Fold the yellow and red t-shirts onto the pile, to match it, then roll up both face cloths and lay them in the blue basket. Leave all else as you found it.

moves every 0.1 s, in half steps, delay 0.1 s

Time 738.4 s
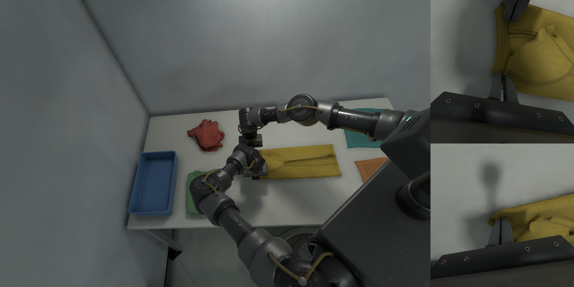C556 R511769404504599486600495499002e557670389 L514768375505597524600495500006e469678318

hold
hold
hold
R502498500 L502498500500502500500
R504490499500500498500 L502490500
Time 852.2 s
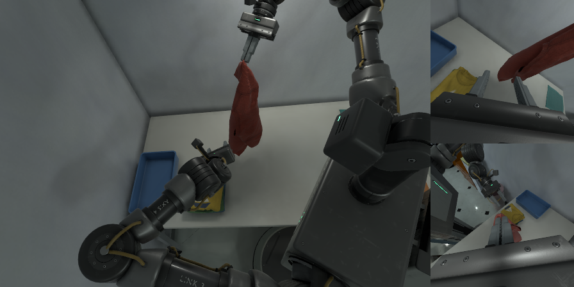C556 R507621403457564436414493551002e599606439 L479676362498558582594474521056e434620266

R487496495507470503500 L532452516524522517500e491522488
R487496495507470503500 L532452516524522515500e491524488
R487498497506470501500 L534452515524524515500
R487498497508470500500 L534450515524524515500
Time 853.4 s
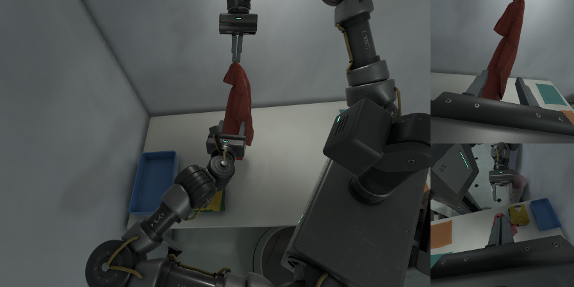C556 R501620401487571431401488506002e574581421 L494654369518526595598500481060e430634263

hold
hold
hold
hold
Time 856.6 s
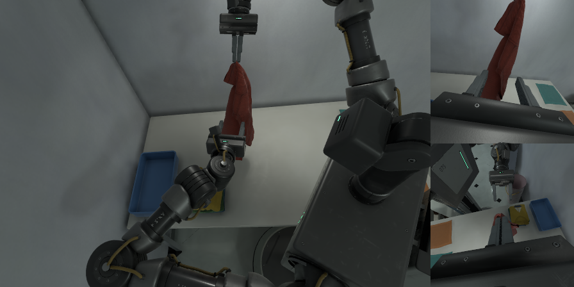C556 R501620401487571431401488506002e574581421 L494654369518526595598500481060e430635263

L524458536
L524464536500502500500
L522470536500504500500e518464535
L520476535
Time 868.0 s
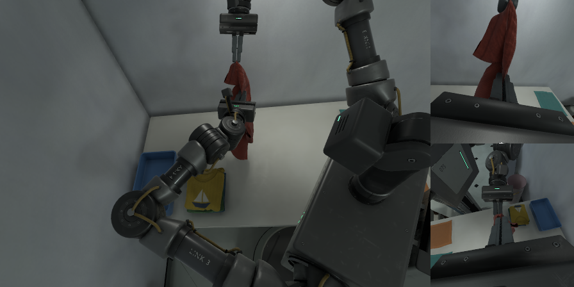C556 R501620402487571431401488506002e574581421 L504647395522526594597500478003e440629288

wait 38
R500498500500500500513
R500498500500500500528
R500496502
R503496505500502502526
R505494513499506506500 L498498498
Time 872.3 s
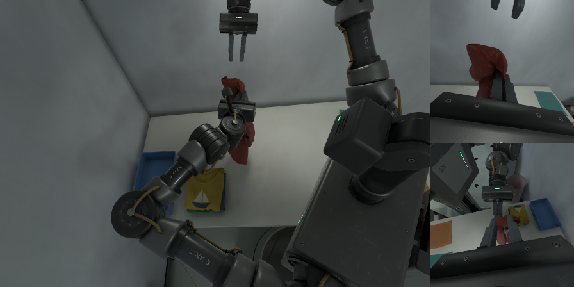C556 R501619402487571431401488507029e574580421 L504647395522526594597500478003e440629288

R509492523496510511503 L497496496
R518492535495512513500 L495494495
R524492544495514513503 L494492493
R528492545497514515500 L492488489
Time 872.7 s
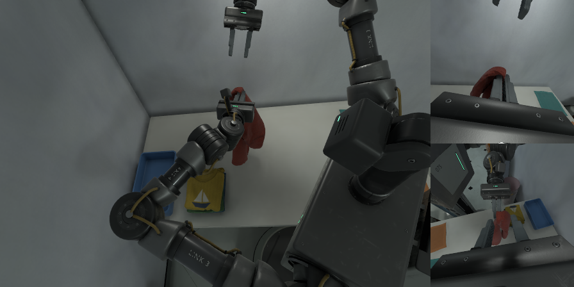C556 R503618407477568430403481514040e580584425 L503646394521526594598500478003e440628287

R529492541497514515500 L489486486
R528498535501514516500 L483484485500494500500
R529506533506514517504 L476482485500486500500
R533514532510514518500 L472478481500482500500
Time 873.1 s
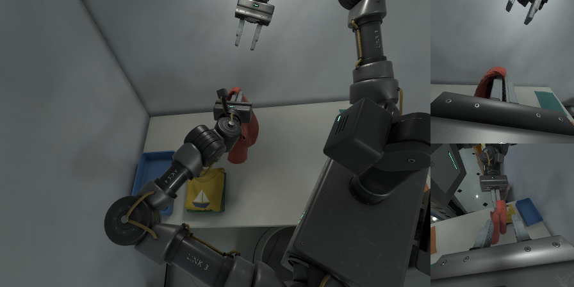C556 R508617415463564433407471523044e592591431 L500643392519526595598500480003e439626284

R537520531510514518500 L467474478500482500500
R537528529510516518500 L460472476500482500500e500454471
R536534527510516518504 L457468472500482500500
R536538523510514518500 L455466473500482500500
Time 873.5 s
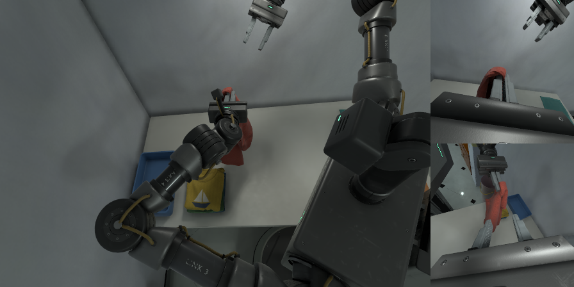C556 R515622421448563442415457530048e607601436 L493638387508526596600500492003e439619280

R535538521510514518500 L456464477500484500500
R534542517510514518500 L457466478500484500500
R531542512510514518503 L461466480500482500500
R528548504513514516500 L463464481500480500500
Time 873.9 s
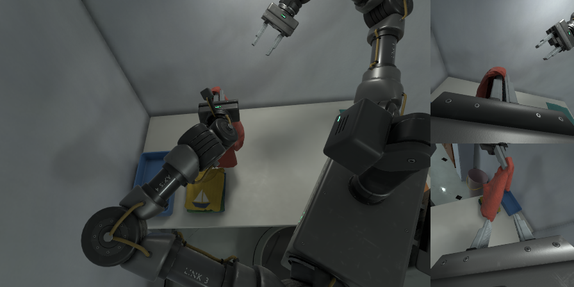C556 R522630426435559452424445535051e621616438 L485632383497526597600499503003e439610274

R525550501519514512500 L466464485500480500500
R522556495524512509500 L466464485500480500500
R521562492524512507503 L467464487500482502500
R518570488524512507500 L467462487500480500500
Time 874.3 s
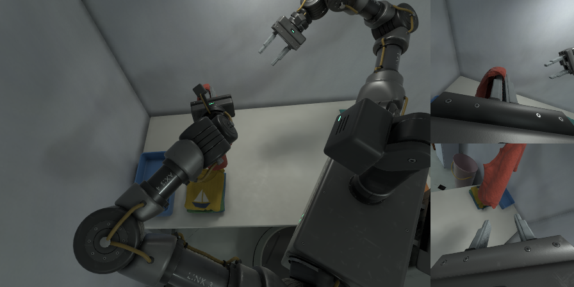C556 R527641426426558466432434533054e632629437 L478625379484526595599500517003e443601271

R517574484524514509500 L469462488500480500500
R518576480524514509500 L471460490500480500500
R517574476522512508500 L474462491500482500500e531452493
R509548484513506505500 L482474494500488500500e523466495
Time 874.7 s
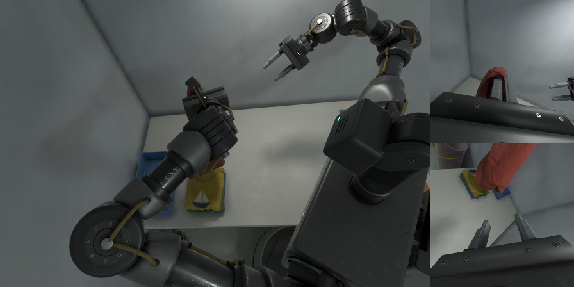C556 R530655422420558483440425527054e640643434 L472617377472525593596499529003e448592269

R502522491
hold
hold
hold
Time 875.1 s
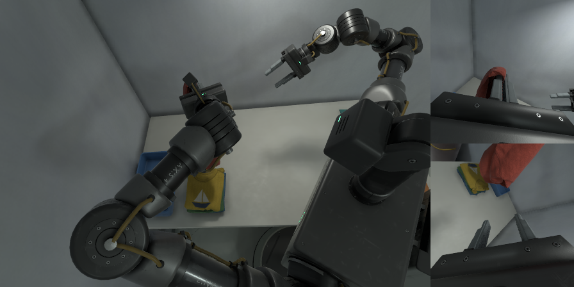C556 R531660421419557487441423525054e643648432 L470615377469526591595499533003e450588268

hold
hold
R502498500
L500500500
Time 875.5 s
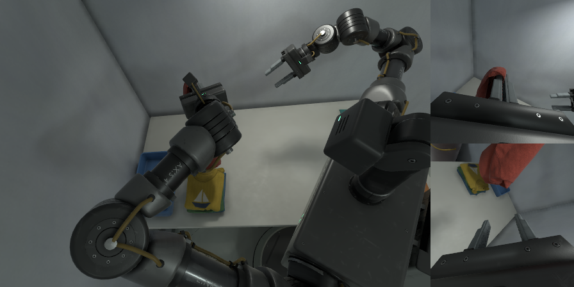C556 R531660421419557487441423525054e643648433 L471615377469526591595500533003e450588268

R500500500
hold
hold
hold
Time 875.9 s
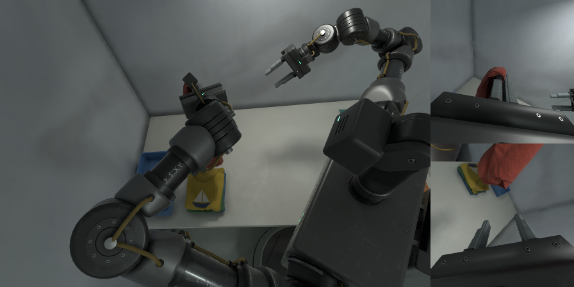C556 R531660421419557487441423525054e643648432 L470615377469526591595500533003e450588268

hold
B500500495
B500500486
B500500474
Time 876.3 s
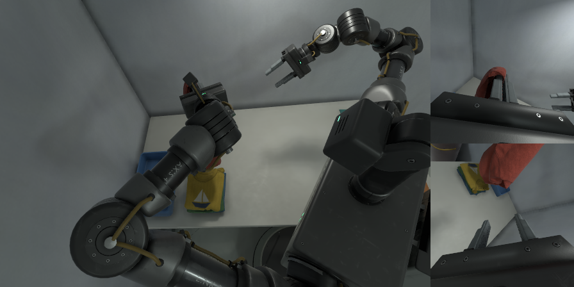C556 R532660421419557487441423526054e643648432 L471615378469526592595499532003e450588269

R504500501500502500500 L504498501 B500500463
B500500453
B500500443
L502500502 B500500435
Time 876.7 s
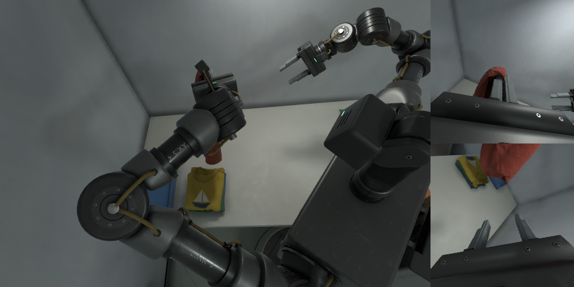C556 R548660425418557497445423533054e657648425 L482615388480526595598499521003e449588281

R502498500 B500500430
L502500500 B500500423
R502500500 B500500419
R502500500 B500500416
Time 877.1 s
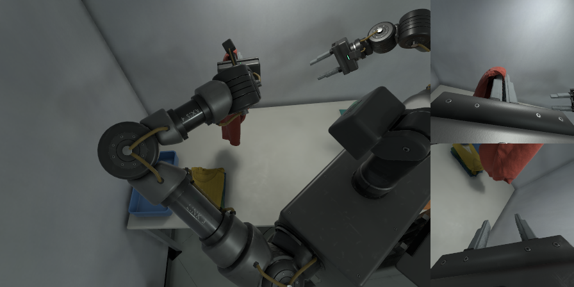C556 R576660427419557514453423543054e682648405 L505615405500526597600499501003e450588305

B500500416
B500500418
B500500420
B500500424
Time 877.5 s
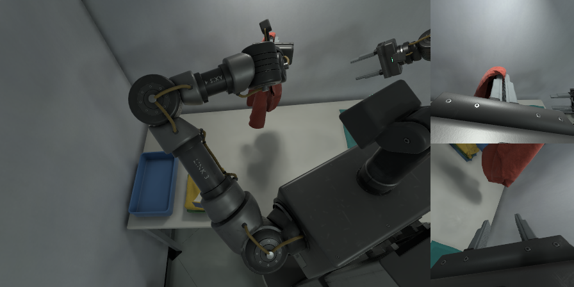C556 R610660422425557533465423553054e707648375 L535615418523526594597500477003e458588334

B500500430
B500500435
B500500444
B500500454
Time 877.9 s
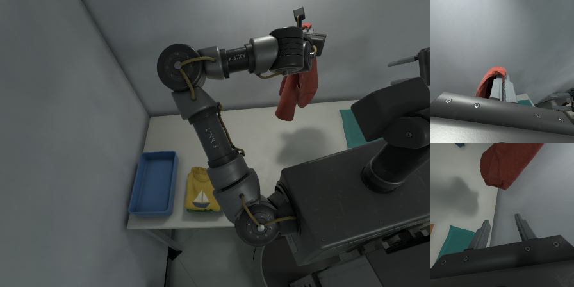C556 R636660412433557547476423559054e722648346 L561615422541526588591500458003e470587356

B500500463
R496500501 B500500474
L496500499 B500500485
R494500501 L494500499
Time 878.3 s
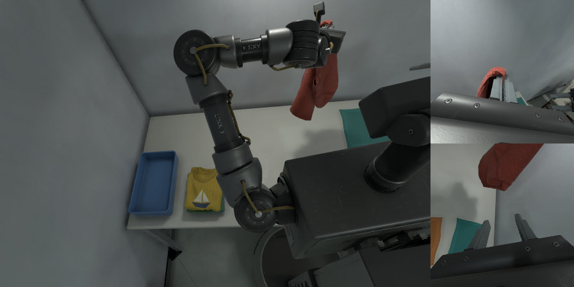C556 R647660405438557553482423561054e728648328 L575615423549526583586500449003e479587367

hold
hold
hold
hold
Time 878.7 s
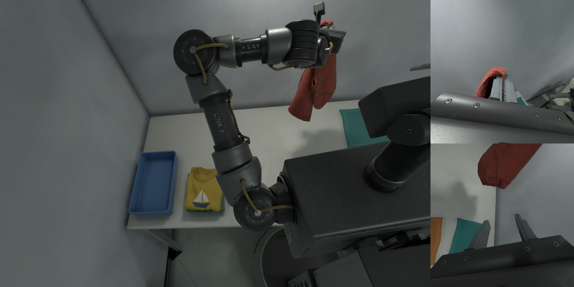C556 R647660405438557554482423561054e728648327 L574615423549526583586499449003e479588368

hold
hold
hold
hold
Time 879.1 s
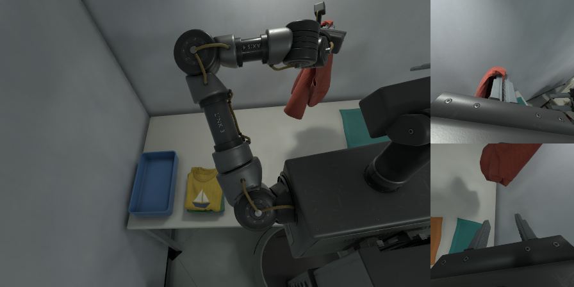C556 R647660405438557554482423561054e728648327 L574615423549526583586500449003e479588368

hold
hold
hold
hold
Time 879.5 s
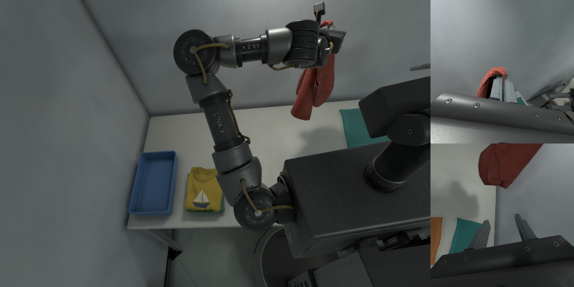C556 R647660405438557554482423561054e728648327 L574615423549526583586500449003e479588368

hold
hold
hold
hold
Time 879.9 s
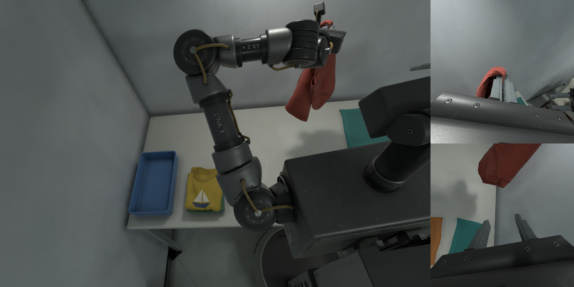C556 R647660405438557554482423561054e728648327 L574615423549526583586500449003e479588368

hold
hold
hold
hold
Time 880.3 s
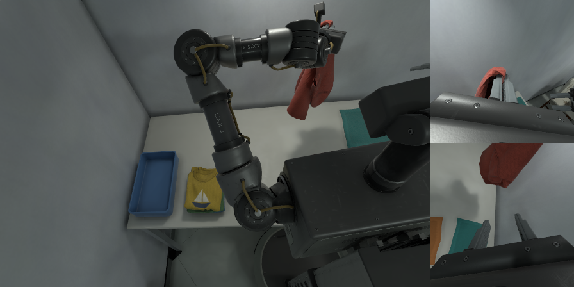C556 R647660405438557554482423561054e728648327 L574615423549526583586500449003e479588368

hold
hold
hold
hold
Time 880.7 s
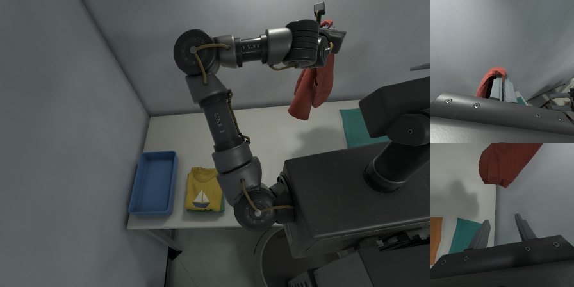C556 R647660405438557554482423561054e728648327 L574615423549526583586500449003e479588368

hold
hold
hold
hold
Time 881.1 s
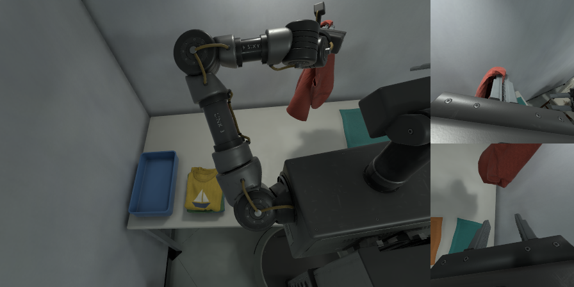C556 R647660405438557554482423561054e728648327 L574615423549526583586500449003e479588368

hold
hold
hold
hold
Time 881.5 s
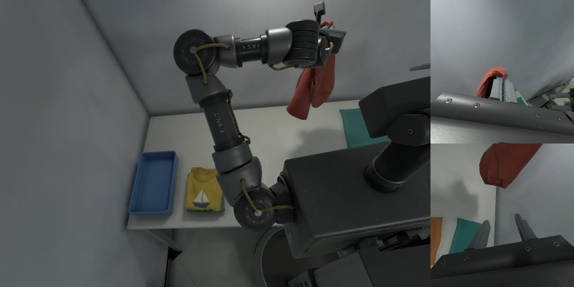C556 R647660405438557554482423561054e728648327 L574615423549526583586500449003e479588368

hold
hold
hold
hold
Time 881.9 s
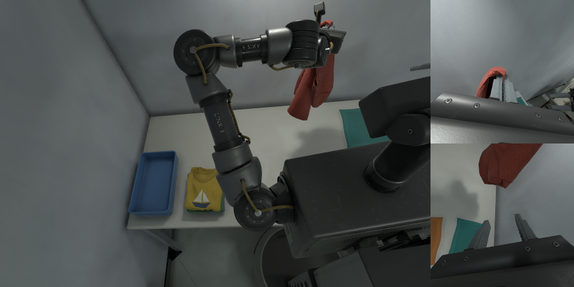C556 R647660405438557554482423561054e728648327 L574615423549526583586500449003e479588368

hold
hold
hold
hold
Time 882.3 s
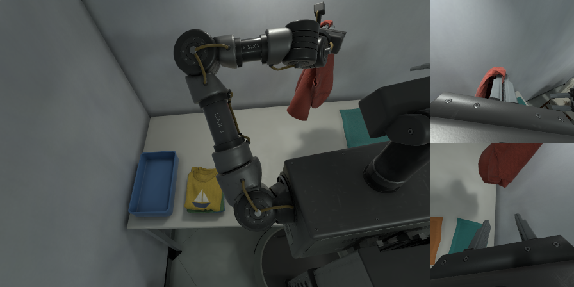C556 R647660405438557554482423561054e728648327 L574615423549526583586500449003e479588368

hold
hold
hold
hold
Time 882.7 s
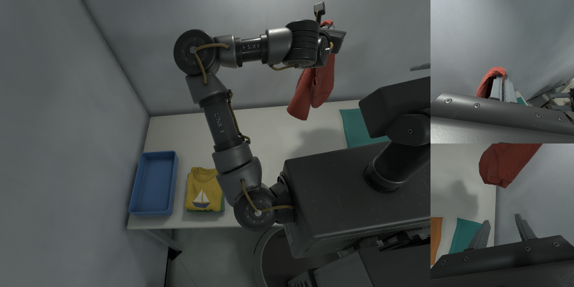C556 R647660405438557554482423561054e728648327 L574615423549526583586500449003e479588368

hold
hold
hold
hold
hold
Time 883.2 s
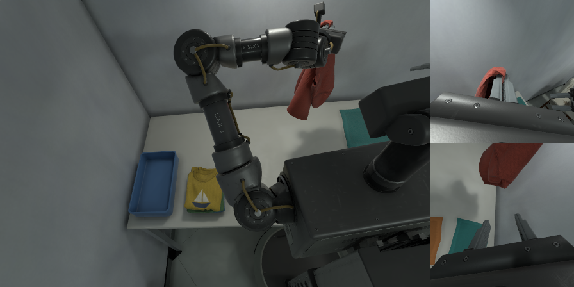C556 R647660405438557554482423561054e728648327 L574615423549526583586500449003e479588368

hold
hold
hold
hold
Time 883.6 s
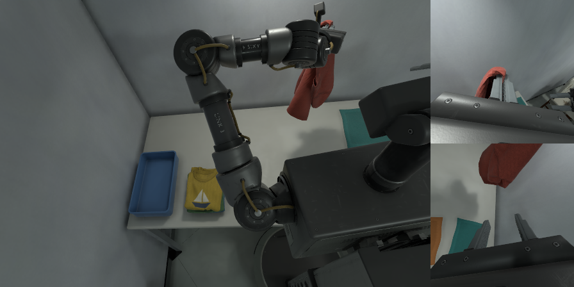C556 R647660405438557554482423561054e728648327 L574615423549526583586500449003e479588368

hold
R498506500500500502500 L498502500
R492542510498506511500 L497510507500496500500
R484580522494512520500 L497522513500490500500
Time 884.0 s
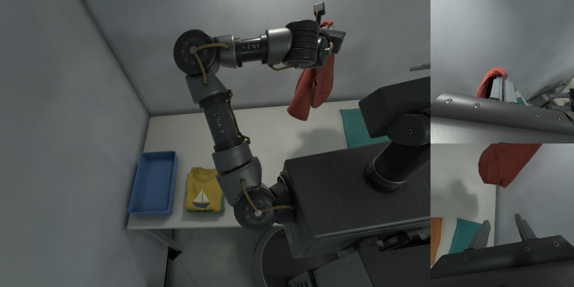C556 R647661405437557554483423561054e728648327 L574615423549526583586500449003e479588368

R479602527491514526500 L497528517500488500500
R478602529494514528500 L497528517500488500500
R473600526494514530500e501496494 L497530517500488500500
R468594525494516528500e501476514 L493528516500486500500
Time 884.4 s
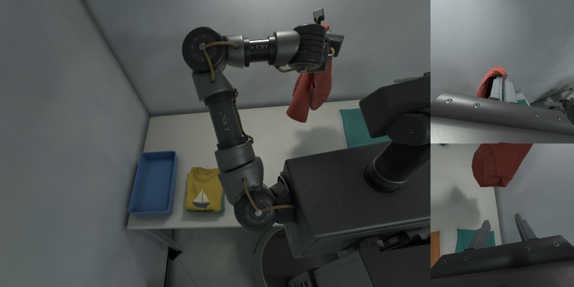C556 R643680411433548557502425566054e728653323 L574621426543526587590499456003e483588370

R466586522492516528500e498470539 L493526516500486500500
R465578520494516528500e492474559 L495526515500486500500
R465570518494516528500e487484572 L497528517500488500500e539492502
R464558516494516528500 L497526517500488500500e540488498
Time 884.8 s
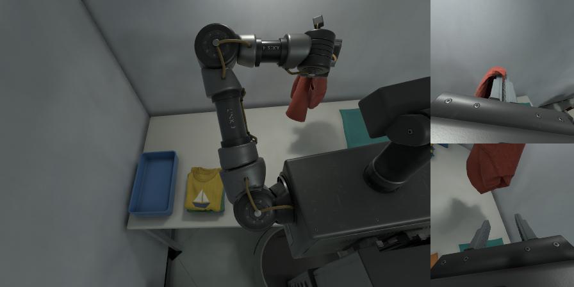C556 R636696415431539562522430568054e728648330 L573626429534526590593499465003e490588371

R461546510492514528500 L495524515500486500500e542486493
R458530507494514528500e476524570 L495522513500486500500e544486495
R456520503494516528500e474536563 L497520513500488502500e542488493
R453512502494516530500e473544557 L497520515500490502500e540488494
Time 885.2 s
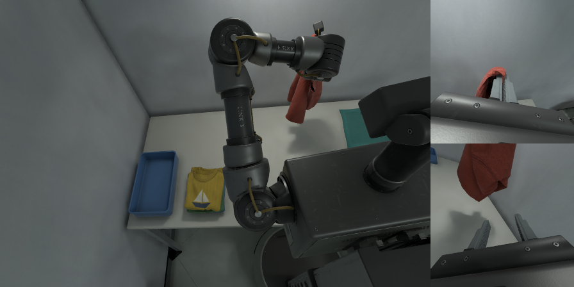C556 R629704417431530566539439569054e724649345 L572631432527526593596499472003e498585371

R451508502494514530500e471552555 L497522515500490500500e542490493
R449508502492514530500e466560552 L497520515500488500500e542492495
R445508501492516528500 L499522513500488500500e544496495
R441508500492516528500 L497520513500488500500e544496495
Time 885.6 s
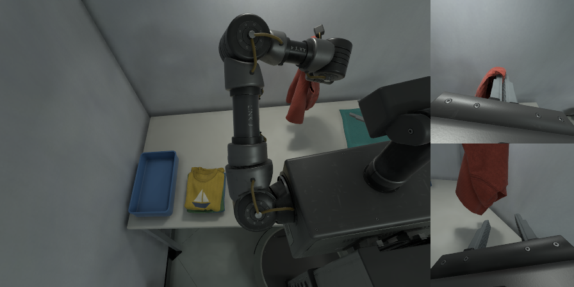C556 R619707418434519572559454566054e718659356 L572635436519526595598500480003e506584370

R439506501494516528500 L497520513500488500500e542496493
R436504499494516530500 L497518513500490500500e542496493
R432504498492516530500 L499520515500490500500e543500493
R430502498492516528500 L497518515500488500500e542500493
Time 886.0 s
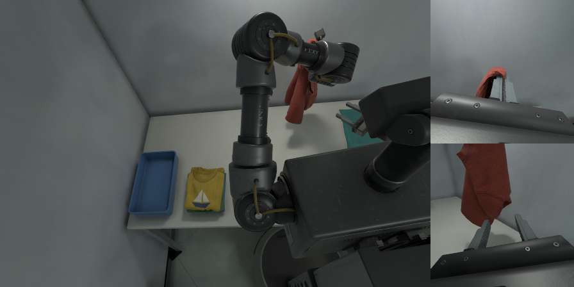C556 R606708418439510579574471561054e707675367 L571639438512526596599500487003e514583369

R425502495492516528500e415610514 L499518513500488500500e543502493
R425500493494516528500e414618489 L499516513500488500500e542502493
R425500491494516530500e408624470 L499516513500488500500e536508498
R427498493494514528500e405614465 L498514511500490500500e531514502
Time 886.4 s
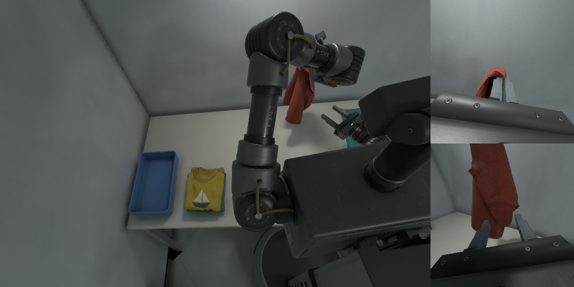C556 R592708417446503584584490554054e690695371 L571643441505526596600500495003e522583368

R452500494495510517500e435574473 L499510506
R479498498e471530488
hold
hold
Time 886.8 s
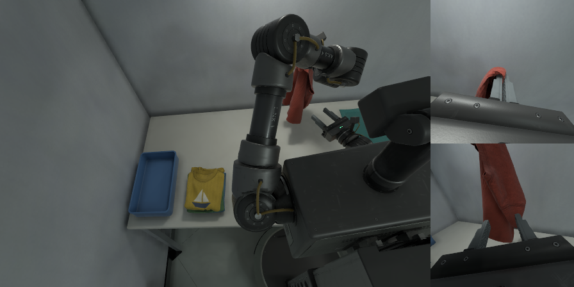C556 R584708416451500587587500549054e677711366 L571645443502526597600500498003e526585368

hold
hold
hold
R498500500 L496500503
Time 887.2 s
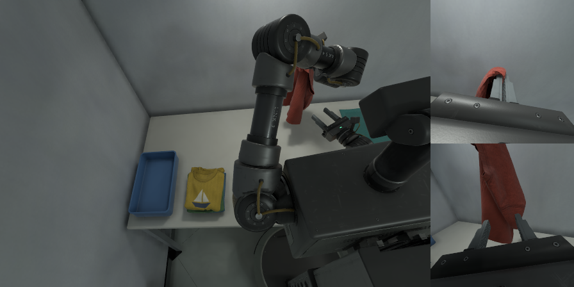C556 R584708416451500587587500549054e677711366 L571645443502526596600500498003e526585368

R498500502
hold
hold
hold
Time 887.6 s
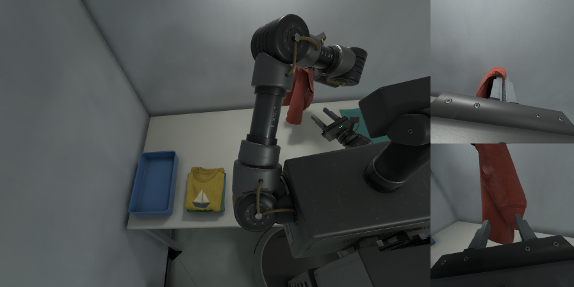C556 R584708416451500587587500549054e677711366 L571645443502526596600500498003e526585368

hold
hold
hold
hold
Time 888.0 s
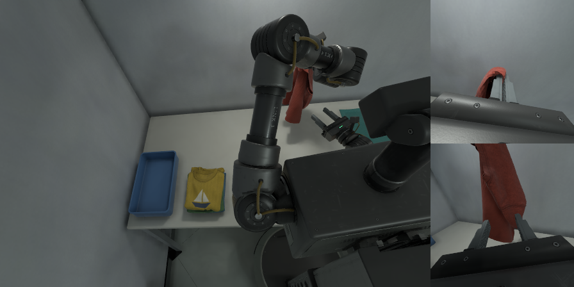C556 R584708416451500587587500549054e677711366 L571645443502526596600500498003e526585368

hold
hold
hold
hold
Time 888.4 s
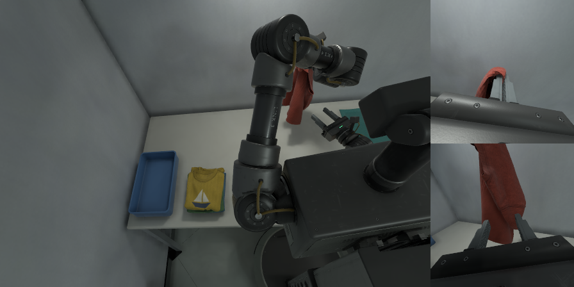C556 R584708416451500587587500549054e677711366 L571645443502526596600500498003e526585368

hold
hold
hold
hold
